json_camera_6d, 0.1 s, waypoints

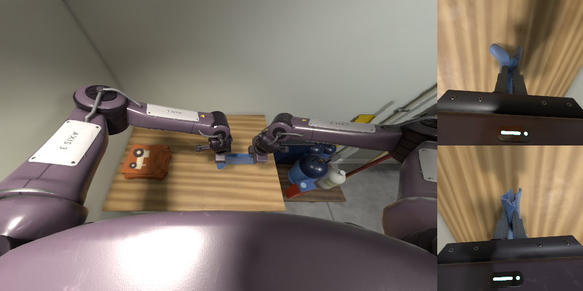R 172 46 715, -3 28 96, -1 96 -29, 8. L 11 45 716, 4 29 96, 0 -96 29, 8. Base. Head 0 58. Camera 1235, 1 -52 -85
{"right": {"position": [0.172, 0.046, 0.715], "rotation": [0.999, 0.016, 0.030, -0.007, 0.958, -0.285], "gripper": 0.008}, "left": {"position": [0.011, 0.045, 0.716], "rotation": [-0.999, 0.008, 0.035, 0.002, -0.958, 0.287], "gripper": 0.008}, "base": [0.000, 0.000, 0.000], "head": [0.001, 1.012]}

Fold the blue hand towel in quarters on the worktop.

{"right": {"position": [0.178, 0.050, 0.711], "rotation": [0.999, 0.016, 0.036, -0.005, 0.960, -0.279], "gripper": 0.005}, "left": {"position": [0.016, 0.048, 0.711], "rotation": [-1.000, 0.002, 0.027, 0.006, -0.960, 0.280], "gripper": 0.005}, "base": [-0.034, -0.031, -0.002], "head": [0.000, 1.005]}
